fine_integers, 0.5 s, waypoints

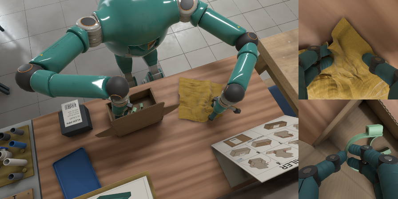R 477 -208 912, 4 -8 -100, -77 63 -9, 0, tips 0 -10 145, 12 8 146, -12 5 145. L 573 215 796, -1 0 -100, 64 -77 -1, 44, tips 0 30 144, 12 -30 145, -12 -32 145. Base. Camera 715 -180 1646, -33 13 -93, 33 94 1
47736,-20754,91197,-13409,28335,-1454,0,0,-977,14549,1151,788,14604,-1152,526,14518,57341,21492,79585,-29541,-10586,79,4432,0,3023,14421,1152,-2997,14520,-1151,-3240,14532,0,0,0

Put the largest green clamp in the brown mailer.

48412,-20912,82703,-13454,28339,-1511,15,0,1307,13269,1152,-625,13949,-1152,-919,13775,57524,21643,78238,-29616,-10672,125,4744,0,3316,14503,1151,-3080,14633,-1152,-3132,14652,13,5,0
